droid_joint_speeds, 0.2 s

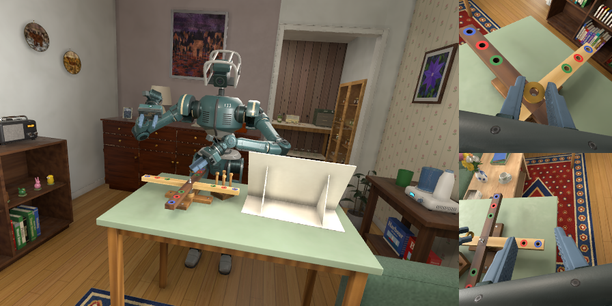R joints 34 48 -3 134 -125 97 26, 463 -266 1092, 74 19 -64, 25 -97 0, 52. L joints 57 34 -68 105 -128 45 15, 530 -4 933, 49 -65 -58, -79 -61 0, 29. Torso joints 385. Base. Camera 1491 283 1264, -96 -13 -24, -16 98 9

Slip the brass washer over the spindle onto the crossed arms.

[0.00, 0.00, 0.00, 0.00, 0.00, 0.00, 0.00, 0.53, -0.09, -0.13, -0.06, -0.18, -0.06, -0.12, -0.08, 1.00, 0.000, 0.000, 0.000, 0.00]
